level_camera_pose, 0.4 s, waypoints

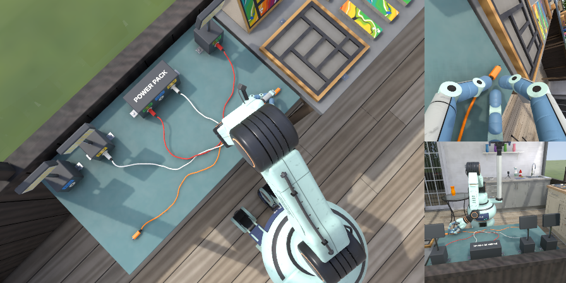R 205 1058 310, 60 54 59, 80 -43 -43, 12, tips 0 -14 146, 12 7 146, -12 7 147. Base. Camera 1914, 0 99 14, 100 0 0
R551765328560554559580457457012t500500500i500500500m500500500 B500500500

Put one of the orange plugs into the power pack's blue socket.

R555768332559555560581458459012
